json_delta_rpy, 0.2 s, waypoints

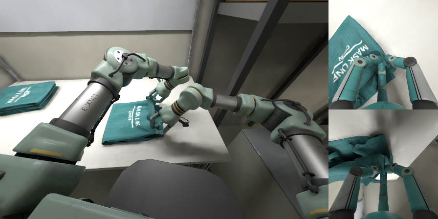R 407 118 74, -12 61 -78, -88 30 37, 3, tips 0 -10 142, 8 5 143, -7 5 143. L 622 184 74, 12 64 -76, 99 -7 9, 1, tips 0 12 144, 6 -4 142, -4 -6 141. Base. Camera 108 15 501, 70 14 -70, 19 -98 0

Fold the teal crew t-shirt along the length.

{"right": {"position": {"x": 1.9, "y": -5.2, "z": 3.4}, "rotation": {"roll": 17.1, "pitch": 1.0, "yaw": -0.7}, "grip": 0.16, "thumb": {"thumb_x": 0.0, "thumb_y": 21.0, "thumb_z": -13.7}, "index": {"index_x": -28.6, "index_y": -16.4, "index_z": -25.0}, "middle": {"middle_x": 28.0, "middle_y": -17.4, "middle_z": -26.3}}, "left": {"position": {"x": 2.3, "y": -6.6, "z": 3.5}, "rotation": {"roll": 15.4, "pitch": -1.0, "yaw": 0.9}, "grip": 0.17, "thumb": {"thumb_x": 0.0, "thumb_y": -24.6, "thumb_z": -16.4}, "index": {"index_x": -26.4, "index_y": 15.7, "index_z": -24.1}, "middle": {"middle_x": 23.6, "middle_y": 17.6, "middle_z": -22.5}}}
